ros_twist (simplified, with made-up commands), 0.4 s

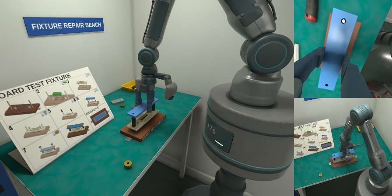R 365 -234 101, 1 0 -100, -61 79 -1, 46. Base. Camera 589 408 483, -29 -86 -43, -95 32 0

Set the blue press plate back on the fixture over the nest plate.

twist: {linear: {x: -0.001, y: 0.002, z: -0.005}, angular: {x: 0.00, y: 0.00, z: 0.00}}
gripper: {position: 0.041}
cmd_vel: {linear: {x: 0.000, y: 0.000}, angular: {z: 0.000}}
